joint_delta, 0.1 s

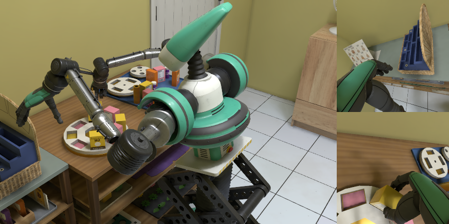R joints 110 7 -97 73 75 -86 110, 595 57 866, -12 26 -96, 74 -61 -26, 39, tips 15 20 124, 24 74 125, 6 74 125, -10 43 56, -22 41 51. L joints 81 117 -35 120 91 -89 45, 359 490 1087, -1 0 -100, -81 -59 1, 96, tips 15 12 123, 21 -106 124, 4 -106 125, -13 -107 122, -28 -104 102. Torso joints 163. Base. Camera -585 1079 1753, 51 -69 -52, -80 -60 2

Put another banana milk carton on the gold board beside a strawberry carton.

R497506499506497502501485t501516497i499491499m500492498r500499500l500500500 L501501500501500500500500 B500500500
